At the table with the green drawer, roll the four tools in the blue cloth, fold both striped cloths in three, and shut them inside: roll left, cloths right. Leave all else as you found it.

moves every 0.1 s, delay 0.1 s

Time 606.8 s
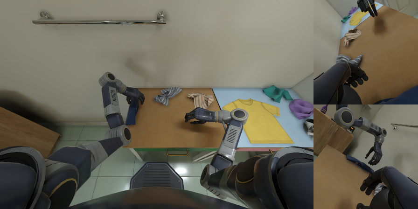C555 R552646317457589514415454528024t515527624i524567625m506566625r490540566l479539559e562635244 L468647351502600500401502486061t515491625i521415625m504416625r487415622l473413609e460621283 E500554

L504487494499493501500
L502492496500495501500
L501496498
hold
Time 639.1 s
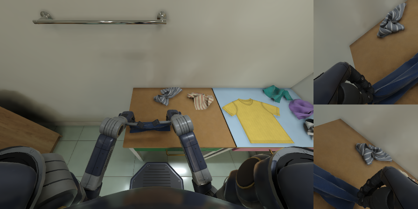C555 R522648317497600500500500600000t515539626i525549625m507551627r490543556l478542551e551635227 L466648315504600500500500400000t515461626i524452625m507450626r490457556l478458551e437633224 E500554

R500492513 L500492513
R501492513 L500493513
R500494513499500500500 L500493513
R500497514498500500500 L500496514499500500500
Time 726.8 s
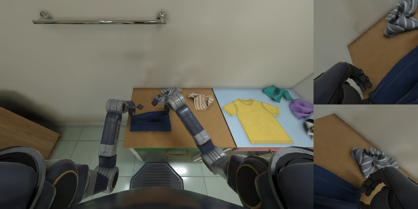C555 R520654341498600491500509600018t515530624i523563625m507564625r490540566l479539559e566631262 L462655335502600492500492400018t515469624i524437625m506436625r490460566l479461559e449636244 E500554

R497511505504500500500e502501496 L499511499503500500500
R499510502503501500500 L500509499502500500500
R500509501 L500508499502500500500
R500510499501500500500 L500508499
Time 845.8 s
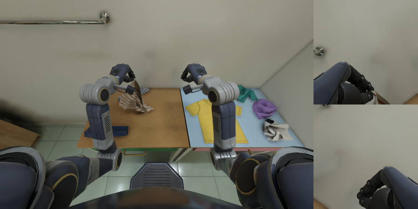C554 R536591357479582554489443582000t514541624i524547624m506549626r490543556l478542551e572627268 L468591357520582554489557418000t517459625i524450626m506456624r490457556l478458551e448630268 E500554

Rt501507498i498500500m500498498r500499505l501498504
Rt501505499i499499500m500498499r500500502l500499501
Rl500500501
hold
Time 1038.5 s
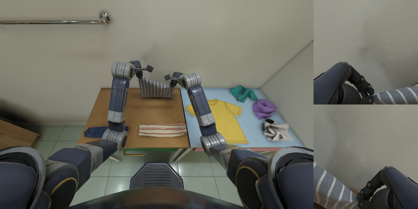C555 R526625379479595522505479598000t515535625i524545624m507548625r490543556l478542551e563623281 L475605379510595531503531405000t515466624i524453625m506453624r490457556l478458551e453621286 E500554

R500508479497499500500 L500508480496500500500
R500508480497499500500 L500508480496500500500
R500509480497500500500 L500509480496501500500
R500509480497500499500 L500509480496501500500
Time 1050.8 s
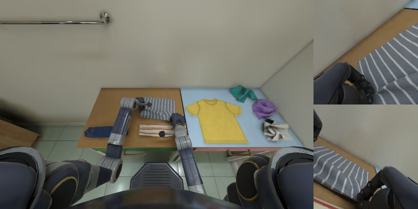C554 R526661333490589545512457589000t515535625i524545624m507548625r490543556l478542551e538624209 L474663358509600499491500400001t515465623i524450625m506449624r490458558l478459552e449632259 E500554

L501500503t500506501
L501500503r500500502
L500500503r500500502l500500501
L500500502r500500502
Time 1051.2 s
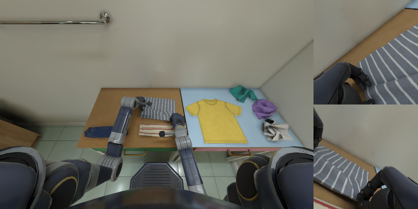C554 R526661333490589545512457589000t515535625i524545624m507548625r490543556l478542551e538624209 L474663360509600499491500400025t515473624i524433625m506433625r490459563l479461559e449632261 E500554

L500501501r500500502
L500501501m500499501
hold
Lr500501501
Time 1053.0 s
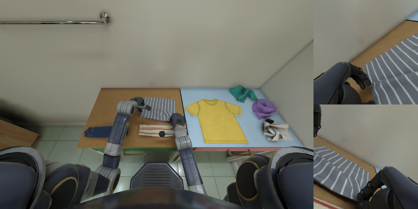C554 R526661333490589545512457589000t515535625i524545624m507548625r490543556l478542551e538624209 L473654351510599512493513401030t515476625i524431625m507430626r490460566l479461560e448633250 E500554

L500497480505500500500
L500498485504500500500
L500499491
L500499496501500500500
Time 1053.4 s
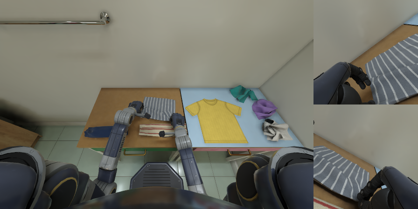C554 R526661333490589545512457589000t515535625i524545624m507548625r490543556l478542551e538624210 L473652344510598519493520402030t515476625i524431625m507430626r490460566l479461560e446633238 E500554

hold
hold
L501501498t501497499m500502499
L501503497t501493499i499502500m500504499r500499498l500500499
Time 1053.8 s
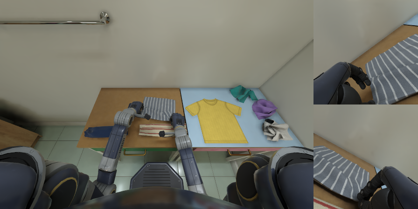C554 R526661333490589545512457589000t515535625i524545624m507548625r490543556l478542551e538624209 L473652344510598520493520402030t515476625i524431625m507430626r490460566l479461560e446633237 E500554

L502505496500502500500t500498500i500499500m500501500r500499500l501500500
L504507495499503501500t500496500i500502500m500502500r500500499l500500499
L504508494499502501500t500503500i500501500m500500501r500500501l500500501
L505508494500502501500t500502500
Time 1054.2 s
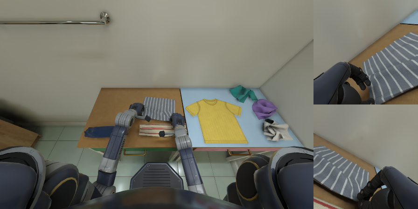C554 R526661333490589545512457589000t515535625i524545624m507548625r490543556l478542551e538624210 L474655342510598518490519402023t515471624i524432625m506433625r490460565l479461559e446633236 E500554

L504508495500502501500
L502509497
L501509498
L501509498
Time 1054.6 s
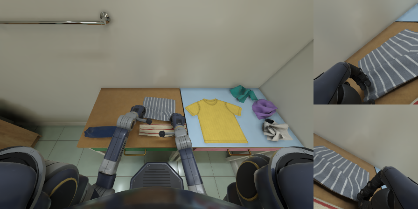C554 R526661333490589545512457589000t515535625i524545624m507548625r490543556l478542551e538624210 L476659341509598518488519403025t515473624i523433625m507433626r490459566l478461560e445633234 E500554

L501508499
L501508499
L501506499
L501503499
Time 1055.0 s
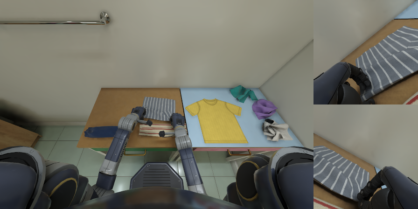C554 R526661333490589545512457589000t515535625i524545624m507548625r490543556l478542551e538624209 L476663340509598518488519403025t515473624i523433625m507433626r490459566l478461560e445633233 E500554

hold
L500502499
Lt500501501
Lt500502501
Lt500498500i500503500m500505499
Lt500496500i500504500m500506499
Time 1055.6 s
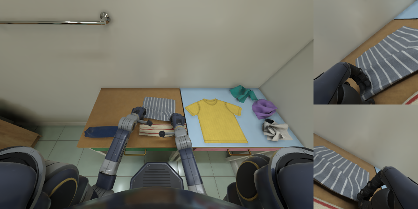C554 R526661333490589545512457589000t515535625i524545624m507548625r490543556l478542551e538624210 L476663341509598518488519403025t515473624i523433625m507433626r490459566l478461560e445633233 E500554

Lm500506499
Lt500496500i500504500m500505500
Lt500496500i500504500m500504500
Lt500496500i500504500m500504500
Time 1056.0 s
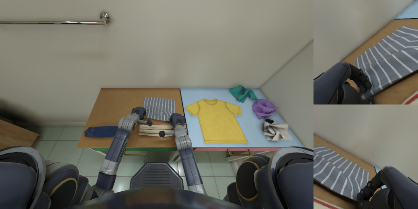C554 R526661333490589545512457589000t515535625i524545624m507548625r490543556l478542551e538624210 L476663340509598518488519403015t515469624i523438625m507440625r490459566l478461560e445633233 E500554

Lt500496500i500504500m500505500
Lt500496500i500504500
Lt500496500i500504500m500505500
Lt500496500i500504500m500505500
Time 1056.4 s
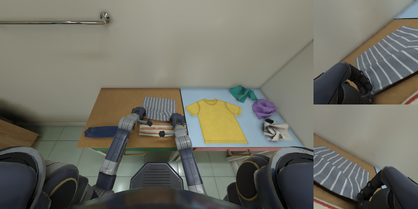C554 R526661333490589545512457589000t515535625i524545624m507548625r490543556l478542551e538624210 L476663340509598518488519403005t515464624i523443625m507446625r490459566l478461560e445633233 E500554

Lt500496500i500505500m500505500
Lt500496500i500505500m500505500
Lt499495500i500505500m500505500
Li500505499m499502499
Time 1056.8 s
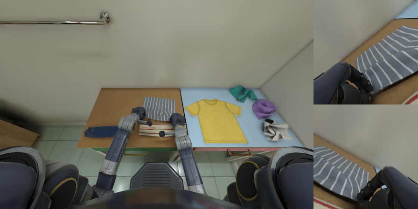C554 R526661333490589545512457589000t515535625i524545624m507548625r490543556l478542551e538624210 L476663341509598518488519403000t516462625i524448626m507449626r490459566l478461560e445633233 E500554

Li500502499m499504498
Lt500490497i499504499m499507497r500500499l501500499
Lt501486495i498506498m499509496r500500497l501500497
hold
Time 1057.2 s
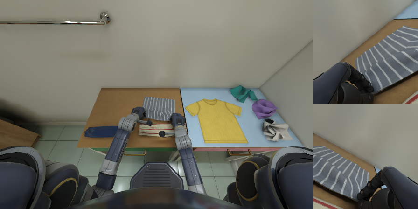C554 R526661333490589545512457589000t515535625i524545624m507548625r490543556l478542551e538624210 L476663341509598518488519403000t515462626i524449626m507450627r490459565l479461559e445633233 E500554

Lr500500497l501500497
Lr500500497l501500497
hold
Lr500500497l500500498
Lr500500497l500500498
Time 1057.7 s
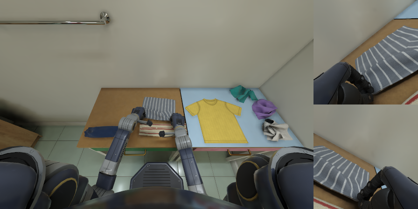C554 R526661333490589545512457589000t515535625i524545624m507548625r490543556l478542551e538624210 L476663341509598518488519403000t515462625i524450626m506450627r490460561l480461555e445633233 E500554

Ll500500498
Lr500499498l500499498
hold
Lr499499498
Lr499499499l500499499
hold
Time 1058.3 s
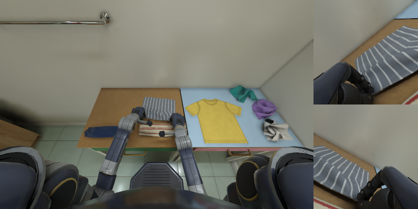C554 R526661333490589545512457589000t515535625i524545624m507548625r490543556l478542551e538624210 L476663341509598518488519403000t515462625i524450626m506450627r490459557l479460552e445633233 E500554

Lr500498499l500499499
hold
Ll500499500
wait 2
R500498500 L500500499
R500497500 L500498499
R500494500499501500500 L500495500500500499500
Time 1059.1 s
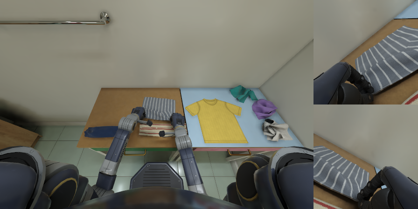C554 R526661333490589545512457589000t515535625i524545624m507548625r490543556l478542551e538624210 L476663340509598518488519403000t515462625i524450626m506450627r490457556l478458551e445633233 E500554

R500491501498501500500 L500491501
R500489501 L500489501501500499500
R500489501498500500500 L501488501
R501489503498500500500 L501488502501500499500
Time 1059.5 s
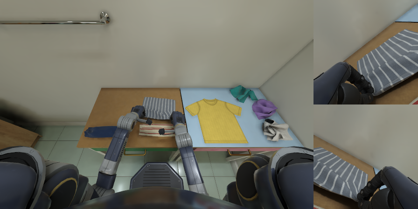C554 R526657334491590543513458590000t515535625i524545624m507548625r490543556l478542551e539624211 L476660341510598518488520403000t515462625i524450626m506450627r490457556l478458551e445633233 E500554

R501488504497500500500 L501487504
R500487505497500501500 L500486505
R501486506497500501500 L500486506500500499500
R501486507496501500500 L501485507
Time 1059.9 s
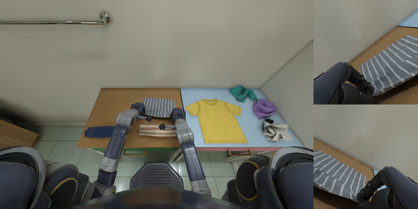C554 R526652336490592538514463592000t515535625i524545624m507548625r490543556l478542551e542627215 L477654343512597519488520403000t515462625i524450626m506450627r490457556l478458551e446633236 E500554

R501486507496501500500 L501485507
R501486507496500500500 L501486507
R501486508496500501500 L501486507
R502487509497500501500 L501486508499500499500
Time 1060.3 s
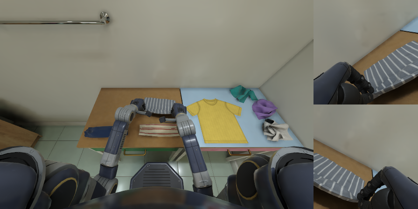C554 R527645339490594533514469594000t515535625i524545624m507548625r490543556l478542551e546631224 L477648347512597519488521403000t515462625i524450626m506450627r490457556l478458551e446634242 E500554

R502488509497500500500 L502487509
R502489509496500500500 L501488510499500500500
R501489510496500501500 L502488510
R501488510496500501500 L502487510499500500500
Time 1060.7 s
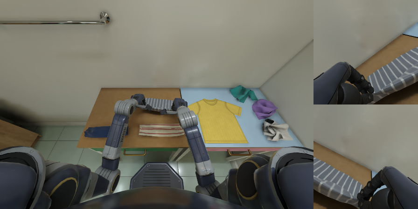C554 R528640344490596527515474595000t515535625i524545624m507548625r490543556l478542551e552633236 L478642351513598518488519403000t515462625i524450626m506450627r490457556l478458551e448633249 E500554

R501488510496500500500 L502487510
R502489510497500500500 L501488510498500501500
R502489511496500501500 L501489510
R502491511495500501500 L502489511498501500500
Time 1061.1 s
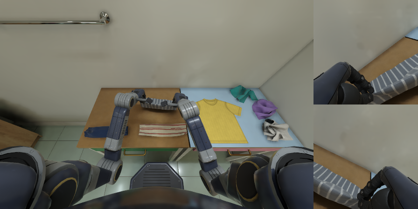C554 R528636348489597522515480597000t515535625i524545624m507548625r490543556l478542551e559633250 L478637356512598515488517402000t515462625i524450626m506450627r490457556l478458551e449632258 E500554

R502492510496500500500 L502491510498501500500
R502494507497501500500 L501493508499500500500
R501495504 L501495504499500500500
R500497501499500500500
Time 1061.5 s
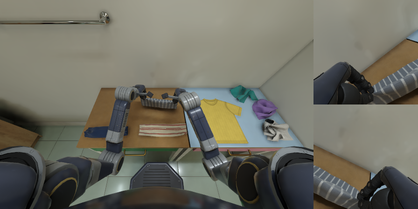C555 R529633352489598516516486598000t515536625i524545624m507548625r490543556l478542551e564631261 L479634360512598512488514402000t515462625i524450626m506450627r490457556l478458551e450630265 E500554

L500499499
hold
hold
hold
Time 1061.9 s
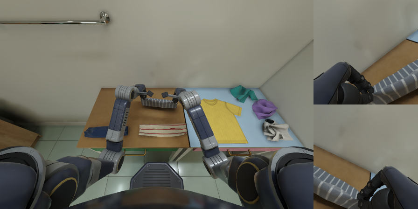C554 R529632353489598515516487598000t515536625i524545624m507548625r490543556l478542551e564630263 L479633360512598512487514402000t515462625i524450626m506450627r490457556l478458551e450630267 E500554

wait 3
R499501497 L499501497
R499502495 L499502495
R499504492 L499504492
R499507489 L499506489
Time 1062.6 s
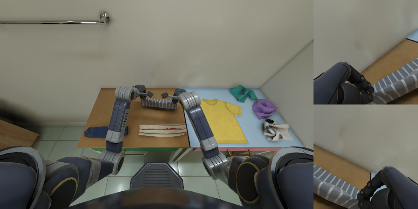C555 R529633352488598515516487598000t515536625i524545624m507548625r490543556l478542551e564631262 L479634359512599512487514402000t515462625i524450626m506450627r490457556l478458551e450630265 E500554

R498508487 L498508487
R497509487 L498509487
R498510488 L498510488
R499511488 L498511488
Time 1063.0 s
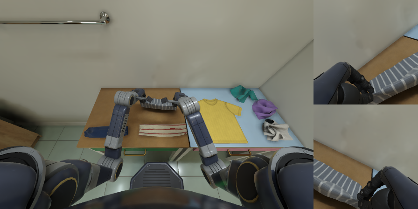C554 R528636348489598516516486598000t515536625i524545624m507548625r490543556l478542551e561632254 L478637355512598512487514402000t515462625i524450626m506450627r490457556l478458551e449632259 E500554

R498511488 L498512488
R498511489 L498511489
R499511489 L499511490
R499510490 L499510491
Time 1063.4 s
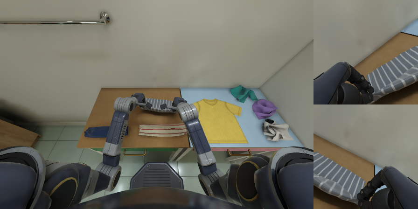C554 R527642342489598515516486598000t515536625i524545624m507548625r490543556l478542551e557633245 L477643350512598512487514402000t515461625i524450626m506450627r490457556l478458551e448633252 E500554

R499507493 L499507492
R500504495 L499504495
R500502497
L500500499
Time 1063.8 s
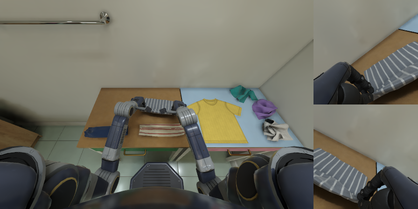C554 R527645339489598515516486598000t515536625i524545624m507548625r490543556l478542551e554633239 L477646347512598512487514402000t515462625i524450626m506450627r490457556l478458551e447634248 E500554

hold
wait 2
R500501498 L500501498
R500503497501500500500 L500503496
R500505495 L499505494501500500500
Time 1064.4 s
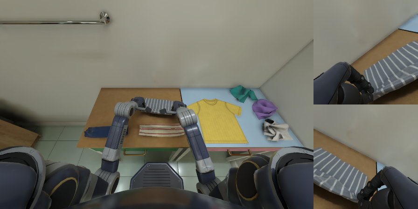C554 R527646339489598515516486598000t515536625i524545624m507548625r490543556l478542551e554633239 L477647347512598512487514402000t515461625i524450626m506450627r490457556l478458551e447634247 E500554

R499507494502500500500 L499507493502500500500
R499509493502500500500 L499509492502500500500
R499511493502501500500 L499510491502500500500
R500511493502501500500 L499510492502499499500
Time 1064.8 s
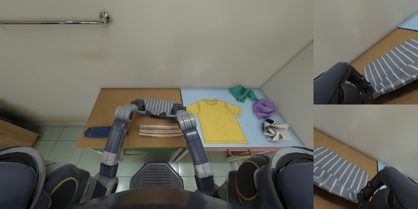C554 R526649337488598518516484598000t515536625i524545624m507548625r490543556l478542551e550633232 L477650344512598514487516402000t515462625i524450626m506450627r490457556l478458551e446634242 E500554

R499511493502500500500 L500511493502499499500
R499510494502500499500 L500511494502500500500
R500509495502500499500e490496487 L500510494502500500500
R500507496502500500500 L499507495502500500500
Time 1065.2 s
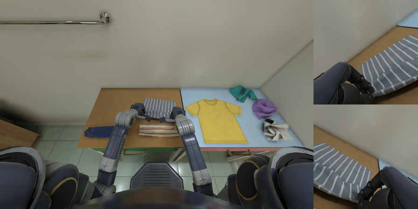C554 R526654334489597520516481597000t515536625i524545624m507548625r490543556l478542551e547631225 L477655341513598517488519402000t515462625i524450626m506450627r490457556l478458551e446633236 E500554

R499504497 L499504497
hold
L500500499
hold
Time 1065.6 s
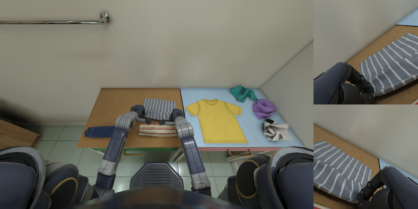C554 R526656334489597522516480597000t515535625i524545624m507548625r490543556l478542551e544630222 L476657340513597519488520403000t515462625i524450626m506450627r490457556l478458551e445633233 E500554

hold
R500498500 L500497499
R501495501 L500495500499499500500
R501491503498499500500 L500492501498498500500
R500488504497497500500 L500488500498498500500
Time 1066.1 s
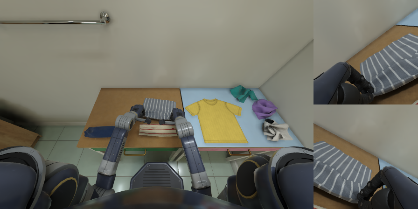C554 R526655334489597522516480597000t515536625i524545624m507548625r490543556l478542551e545630223 L476656340513598518489520403000t515462625i524450626m506450627r490457556l478458551e445633234 E500554

R500486505497497500500 L500486501498498500500
R500486505497497501500 L500486501497498501500
R500486505497497501500 L500486501497498501500
R500485505497497500500 L501486501497498500500
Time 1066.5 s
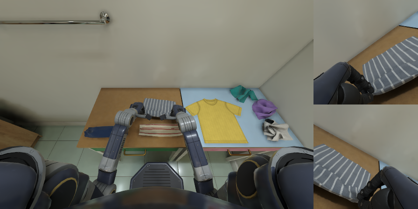C554 R526650336488598517512484598000t515536625i524545624m507548625r490543556l478542551e549632231 L476651341512598515492516402000t515462625i524450626m506450627r490457556l478458551e446633238 E500554

R500485505497497500500 L501486501497499500500
R500486506497497501500 L500486502497499500500
R501486507497498501500 L500486504496498500500
R501486508497498500500 L500486504496498500500
